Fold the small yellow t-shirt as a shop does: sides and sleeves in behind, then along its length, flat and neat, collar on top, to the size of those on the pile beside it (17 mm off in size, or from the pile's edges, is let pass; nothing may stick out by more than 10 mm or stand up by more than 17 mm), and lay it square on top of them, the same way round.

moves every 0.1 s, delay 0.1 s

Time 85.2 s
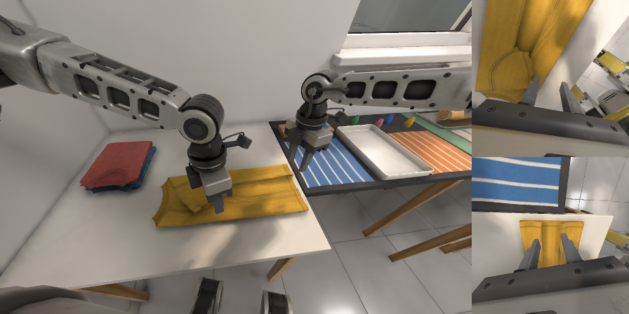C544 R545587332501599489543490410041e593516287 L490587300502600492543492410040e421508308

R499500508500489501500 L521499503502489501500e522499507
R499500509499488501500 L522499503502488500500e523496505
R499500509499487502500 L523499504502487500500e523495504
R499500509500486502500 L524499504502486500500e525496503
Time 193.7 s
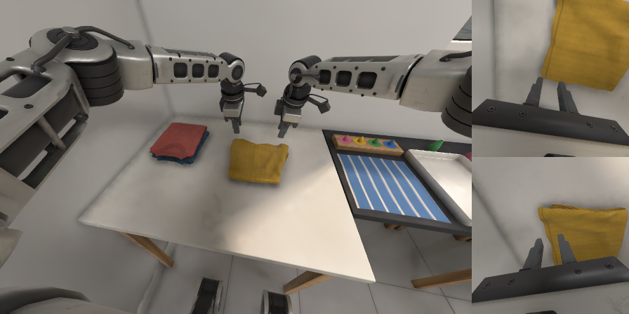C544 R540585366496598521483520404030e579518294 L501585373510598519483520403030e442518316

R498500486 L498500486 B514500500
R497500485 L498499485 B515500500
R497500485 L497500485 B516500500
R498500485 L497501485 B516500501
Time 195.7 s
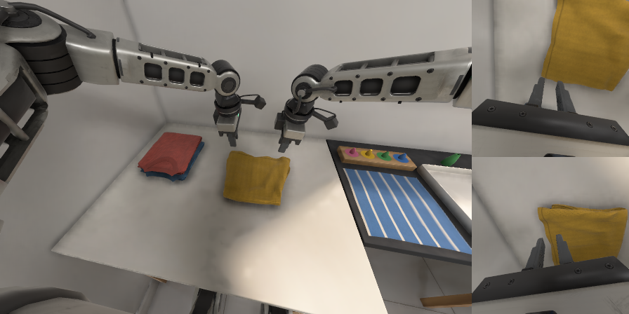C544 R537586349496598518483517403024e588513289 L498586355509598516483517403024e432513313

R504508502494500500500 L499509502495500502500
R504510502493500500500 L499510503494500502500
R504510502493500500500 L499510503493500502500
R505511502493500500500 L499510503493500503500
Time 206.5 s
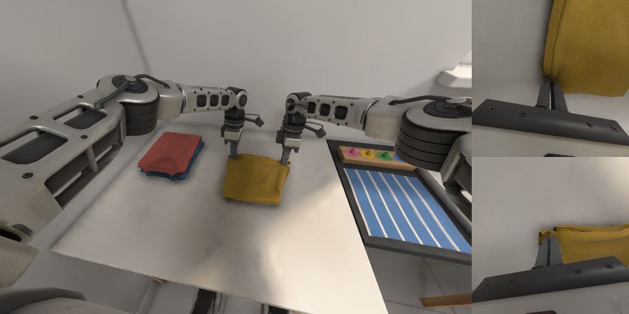C544 R544607351497599483483483403002e574532296 L497606359497599484483483403005e453532316

R499489499502500500500 L500489499
R499488499502500500500 L499489499502500499500
R500489499502500500500 L500489499
R500490499 L500490499502500500500
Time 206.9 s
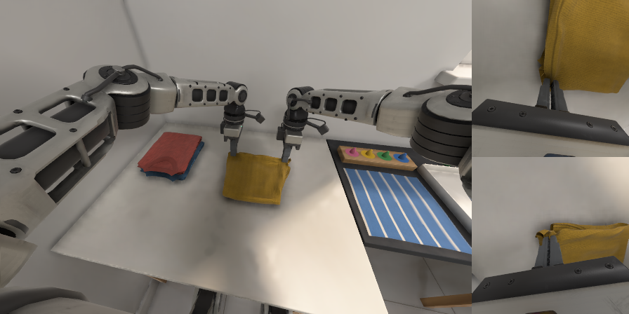C544 R544602350498599486483486402002e577528295 L497602358498599486483486402005e449528316

R499491500501500500500 L500491499
R499493500501500500500 L499493499501500500500
R500496500
hold
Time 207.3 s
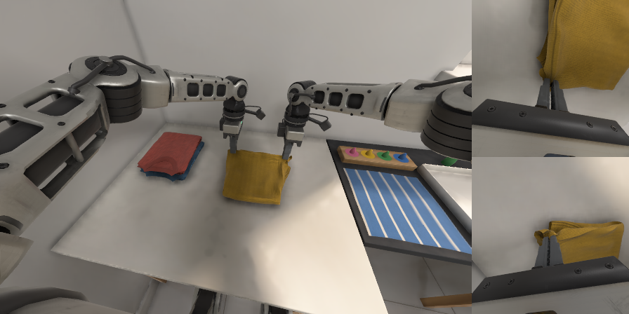C544 R544598350498599488483488402002e578526295 L497598358498599488483488402005e448526316

L501500500
hold
R500500500 L500500500
hold
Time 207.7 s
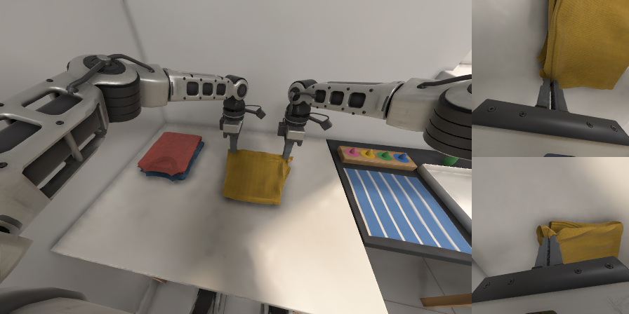C544 R544598350498599488483488402002e578526295 L498598358498599488483488402005e448526316

hold
R499495497501500499500 L499495497501500500500
R499489495 L499489495
R499485493502500500500e509486496 L499485493
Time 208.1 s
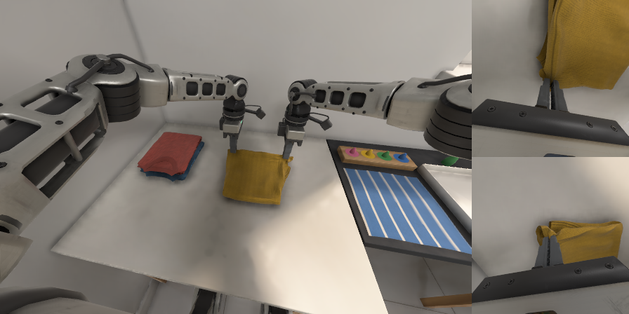C544 R543597349498599489483488402002e579524294 L497597357498599489483489402005e446524316

R498484491e509483495 L499484491501500500500
R497483489501500500500e510483493 L498483489502500499500
R497482488501500499500 L497482488502500499500
R498482486502500499500 L497482486502500500500e487482496
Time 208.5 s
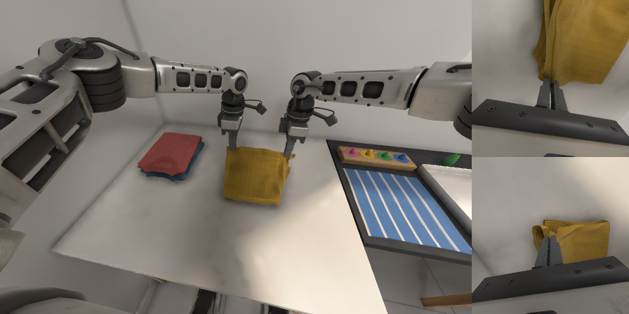C544 R542590345498600491483491402002e583518292 L497590353499600491483491402005e441519315

R498482485502500500500 L498481484502500500500
R497482483502500500500 L497482483502500499500
R496482481502500500500 L497483482502500499500
R496484480503500499500 L496484481502500500500
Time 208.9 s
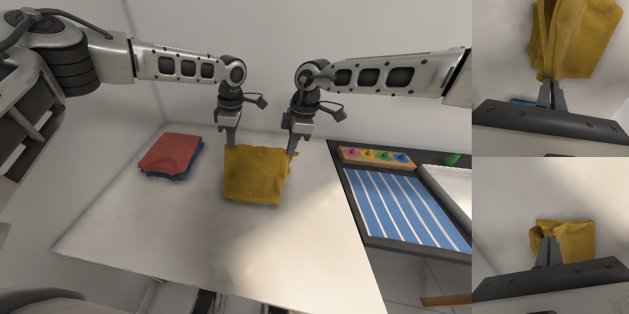C544 R541582338499600494483494402002e589511288 L495583346499600494483494402005e434512313

R497486480503500499500 L497485480502500500500
R496488480502500500500 L496488480502500500500
R496490481501500500500 L496490480502500500500e489487493
R497492482501500500500 L497492481e491487493
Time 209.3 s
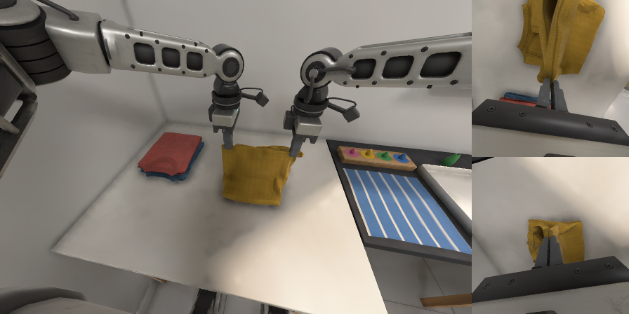C544 R540576330500600498483498402002e593506283 L494577338499600498483498401005e429507310

R497494482501500500500 L497493482501500500500e492492495
R497495484501500500500 L497495484e492495496
R498496487 L498497487e493496496
R499498493 L499498492500500499500
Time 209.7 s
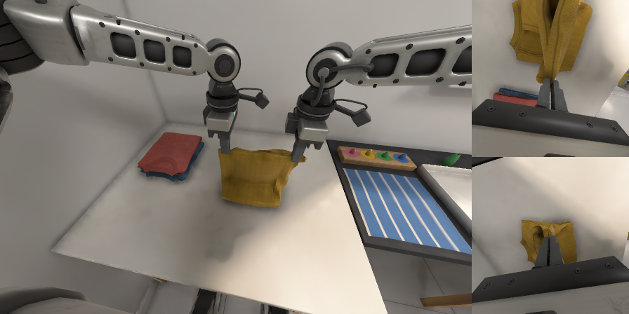C544 R538574323500600500483500401002e596504281 L493574330499600500483500401005e426504308

R500500497
L500500500500500500500
R500500500
R500500500501500500500
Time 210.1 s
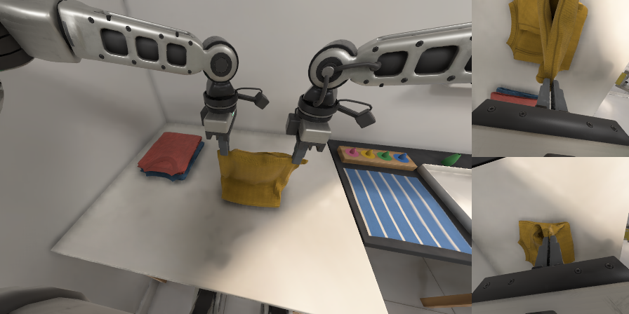C544 R538573321500600499483499401002e596503280 L493573329500600500483500401005e425503308

hold
hold
hold
hold
B492500500
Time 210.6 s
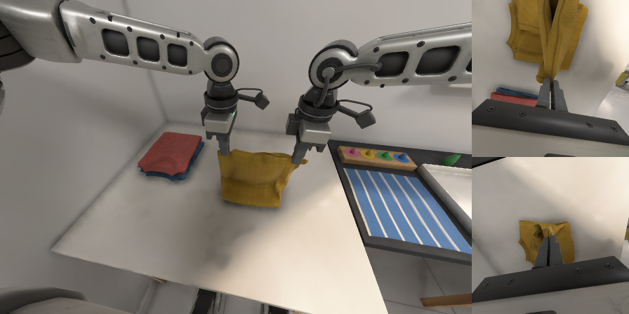C544 R538573321500600500483500401002e596503280 L492573329500600500483500401005e425503308

B477500500
B461500500
B452500500
B451500500
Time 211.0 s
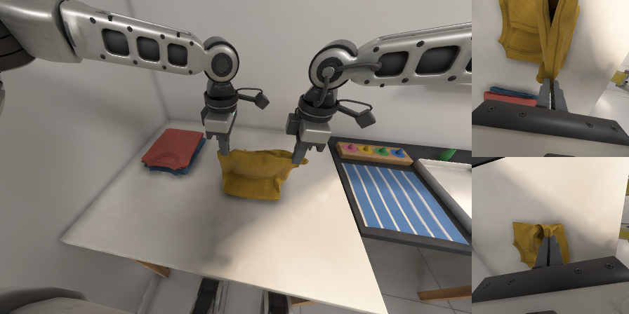C544 R538573321500600500483500401002e596503277 L492573329500600500483500401005e425503305

B459500500
B473500500
L500501502
hold
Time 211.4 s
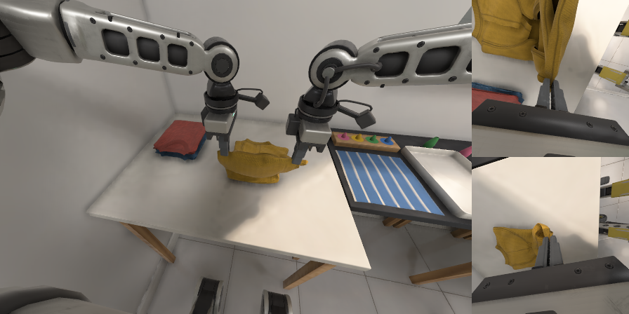C544 R538573321500600501483501401002e596503281 L493573329500600500483500401005e425503309

hold
hold
hold
hold
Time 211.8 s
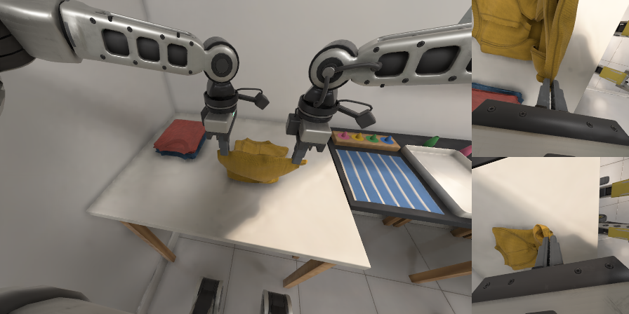C544 R538573321500600500483500401002e596503280 L492573329500600500483500401005e425503308

hold
hold
hold
R499501495501500500500 L499501495501500500500
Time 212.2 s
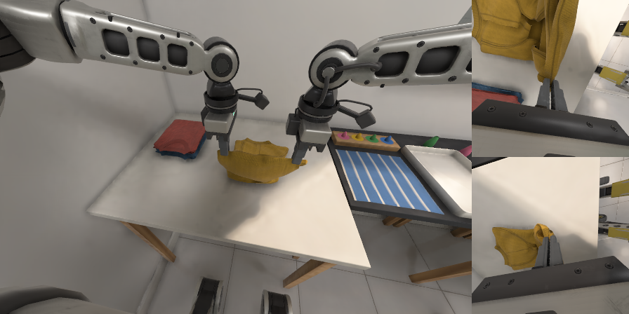C544 R538573321500600500483500401002e596503280 L492573329500600500483500401005e425503308

R498503490502500500500 L498503490502500500500
R498504487503500499500 L497504486503500499500
R497505485503500499500 L497505485503500499500
R497506484503500499500 L497506484503500499500
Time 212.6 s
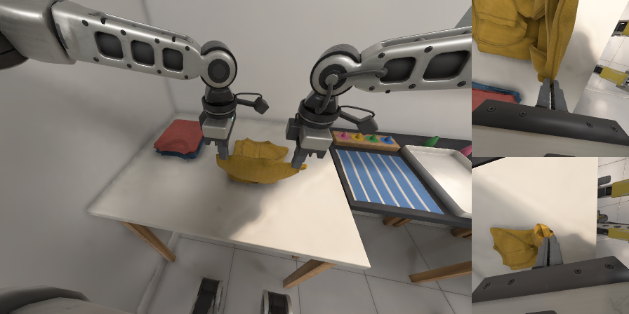C544 R538575317501600503483503402002e598502279 L492575325501600503483503402005e423503307

R497507483503500500500 L497507484503500499500
R497509483503500500500 L497508483504500500500
R496510482504500499500 L497510482504500500500
R496511482504500499500 L497511481503500499500e499496498
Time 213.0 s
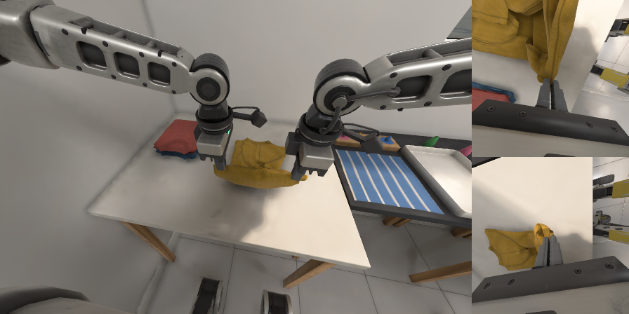C544 R536578310501600508483508402002e599502277 L490578318501600509483509402005e421502306

R496512482504500499500 L496512481503500499500
R497514482503500499500 L496514482504500499500
R497516482503500499500 L497516482504500499500
R497517483504500500500e494502504 L497517483503500500500
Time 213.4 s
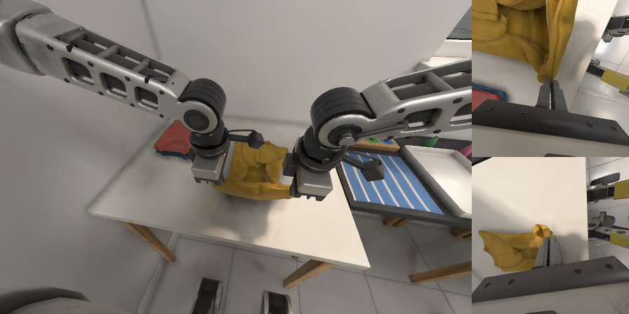C544 R535584302503599513483514402002e598502278 L489584310503599514483514402005e421502306

R497518483504500500500e494501505 L497518484503500500500
R498518485504500499500 L497518485503500499500
R498518486503500499500 L498518486503500499500
R498518487503500499500 L498518487503500500500
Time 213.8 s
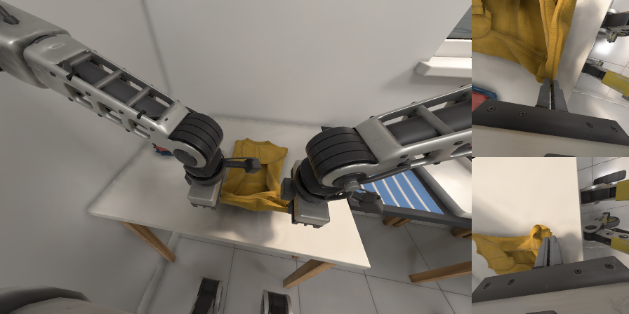C544 R534591295503598519483520403002e595504281 L488591303504598519483519403005e424505308

R498518488503500500500 L498518488503500500500
R498517490503500500500 L498517489503500499500
R498516491503500499500 L498516491503500499500
R499516492503500499500 L498516492503500500500
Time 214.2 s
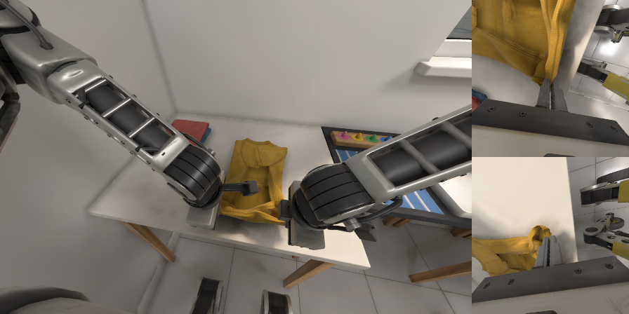C544 R533599290504597523483524404002e591509286 L487599298504597523484524404005e428510311

R499515493 L499515493502500500500e513510505
R499513494502500500500 L499513494502500500500
R499511495 L499511495
L499507497
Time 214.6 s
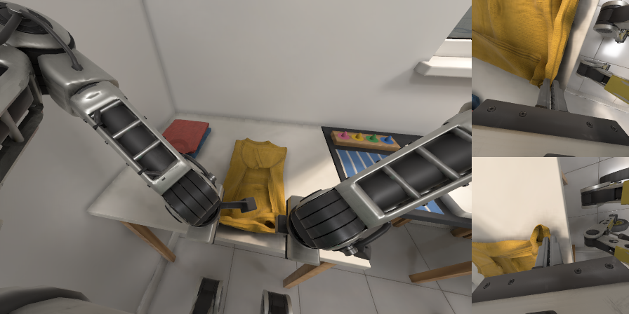C544 R532605287504596527483527405002e589514289 L486605295504596527484527405005e433514313

R500502499
R500500500
hold
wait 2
R500500500501500500520 L500500500501500500517
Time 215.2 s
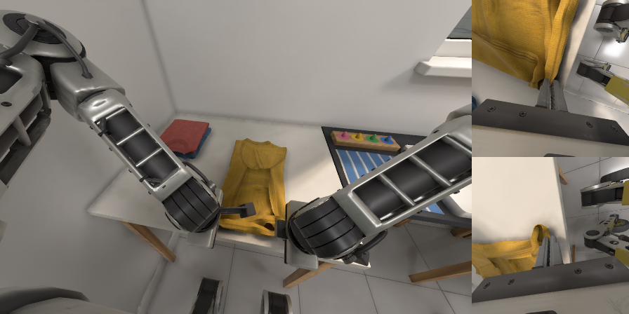C544 R532606287504596527483527405002e589515289 L486606295504596527484527405005e433515314

hold
L500500500
hold
hold
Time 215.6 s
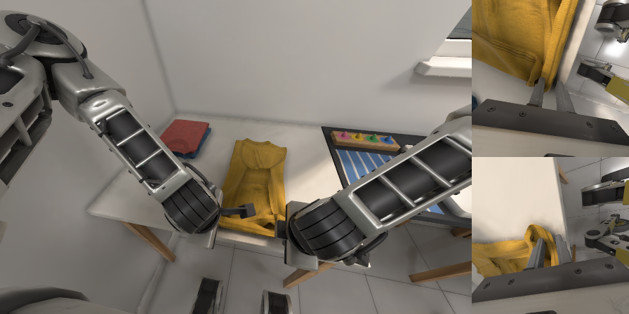C544 R532606287504596527483528405022e588515289 L486606295504596527484528405022e433515314

hold
R500500500499500500500
R500500499498500500500 L500500498498500500500
R499501497497500500500e498498500 L500501496497500500500
R499501495497500501500e498496500 L499501495496500500500
R499501494496500501500e500500499 L499502494496500501500
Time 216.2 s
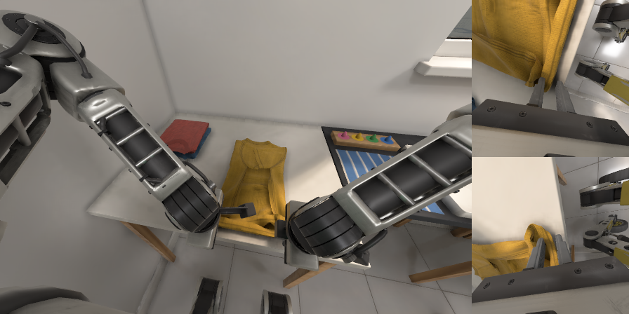C544 R532606286504597524483525405022e588514289 L486606294504597525484525405022e432515314

R499501493495500501500e502500499 L499501493495500501500
R498502492495500501500e502500500 L499501492495501501500
R498500492495500501500e502500499 L498500492495500501500
R498500491494500501500 L498501490494500501500
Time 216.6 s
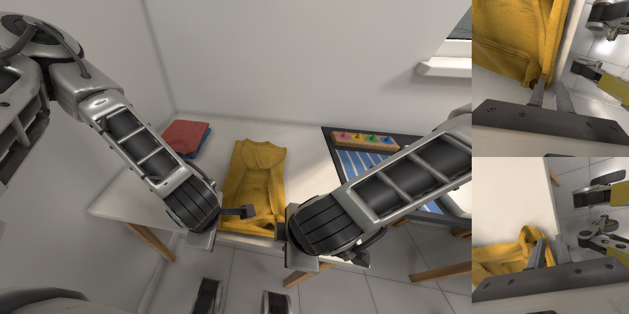C544 R531607283503598518483518403022e589515289 L486607291503598518483518403022e432515313

R498500490493500501500 L498500489493500501500
R498500488493500501500 L498499489493500501500
R498499489493500501500 L498499489493500501500
R499498490493500501500 L498498491493500501500
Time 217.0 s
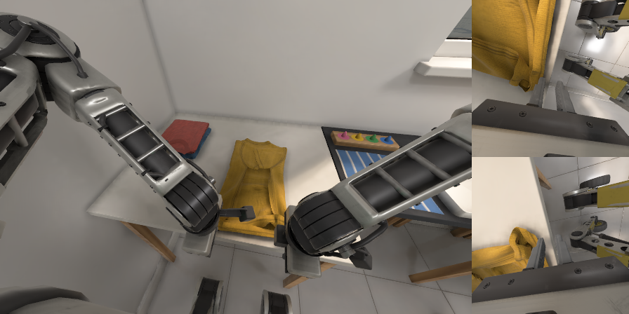C544 R531607278501600508483508402022e590515288 L485607286502600508483508402022e431515313

R499496494495500501500 L499496494495500501500
R499492496497500501500 L500492497497500501500
R500487498498500501500 L500488498498500501500
R500484499498500500500 L500484499498500500500
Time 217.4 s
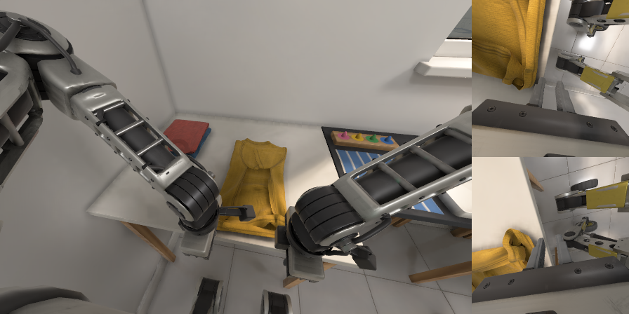C544 R530604275500600501483501401022e592513286 L484604284500600501483501401022e429513312

R500484501 L500483500
R500484502 L500484502
R501484504 L500485504
R501484505e504487492 L501484505
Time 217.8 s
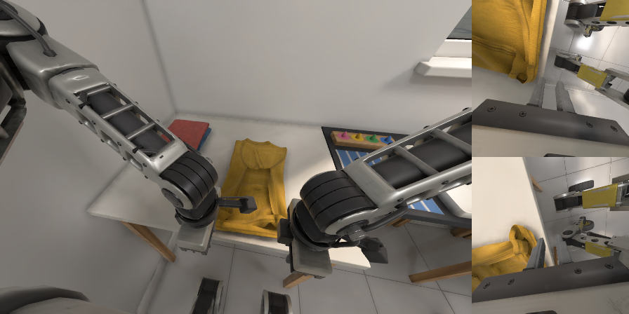C544 R530597276500600500483500401022e594508284 L484597284500600500483500401022e426508310

R501485506e504488492 L501485506e495488494
R501486506e505491493 L501486507
R501487506e505493494 L502487507
R501489506e504494495 L501489506
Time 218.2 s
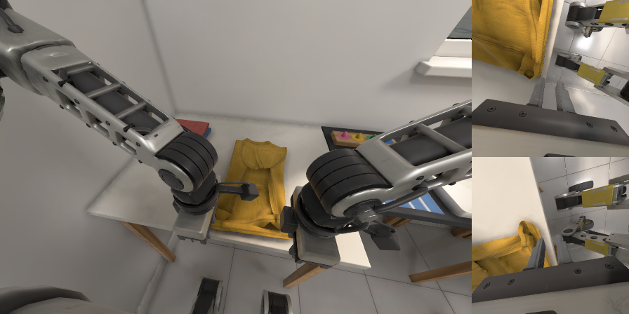C544 R531591278500600500483500401022e596504281 L485591287500600500483500401022e423504308

R501494504 L501493503
hold
R500500500 L500500500
hold
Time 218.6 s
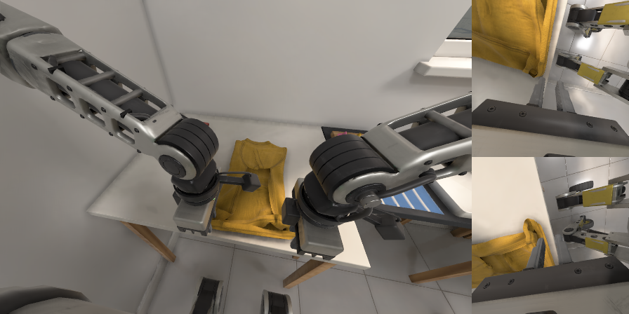C544 R531588280500600500483500401022e596503280 L485588288500600500483500401022e423503307

hold
hold
L500501500
R500501501 L500501501
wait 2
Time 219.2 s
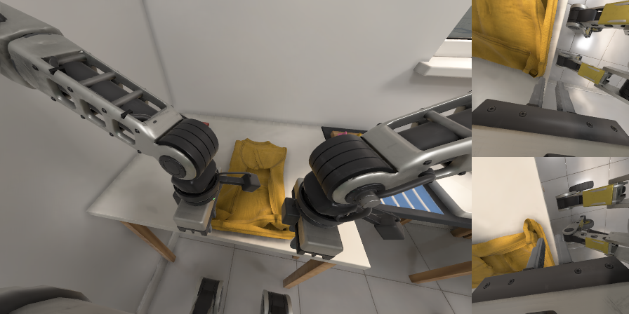C544 R531589280500600500483500401022e596503280 L485589288500600500483500401022e422503307

hold
R501500501500496500518 L500500501500497500518
R502500502500493500500 L499500502500493500500
R503500503500490500500 L499500503500489500500
R503500503500488500500 L499500503500488500500
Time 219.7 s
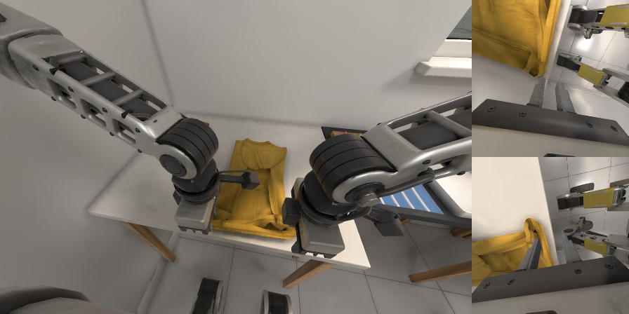C544 R531589281500600500490500401040e597504280 L485589289500600500490500401022e422503307

R503500503500487500500 L499500503500487500500
R504500503500487500500 L499500504500486500500
R504500503500486500500 L499500504500485500500
R504500503500484500500 L498500504500485500500
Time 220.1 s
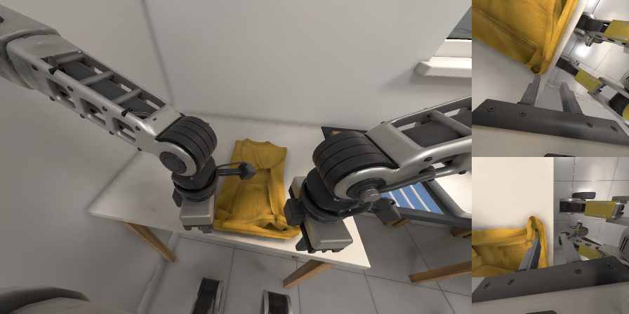C544 R533589282500600500509500400040e599505279 L485589290500600500510500400040e421504307

R504499504500483500500 L498500504500484500500e498497498
R505499504500483500500 L499500505500483500500e499496498
R505500504500483500500 L499500505500483500500
R505501504500482500500e505500496 L498500504500482500500
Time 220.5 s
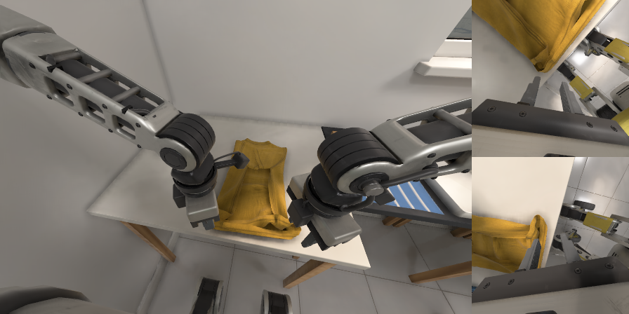C544 R535588283500600500534500406040e602506277 L484589292500600500534500406040e420503306

R504500504500482500500e503499497 L498500504500481500500
R504500504500482500500 L498500505500481500500
R505500504500481500500 L498500505500482500500
R505500504500481500500 L498500505500482500500
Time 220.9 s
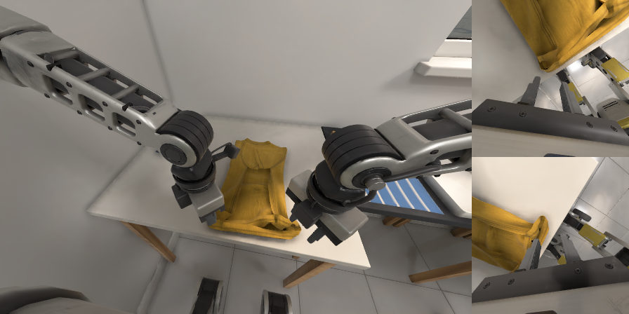C544 R537589285500600500558500418040e604507276 L483589294500600500558500419040e419503305

R505500504500482500500 L498499505500482500500
R505500504500482500500 L498500505500482500500
R505500504500482500500 L498500504500482500500
R504500504500482500500 L499500504500483500500e500497498
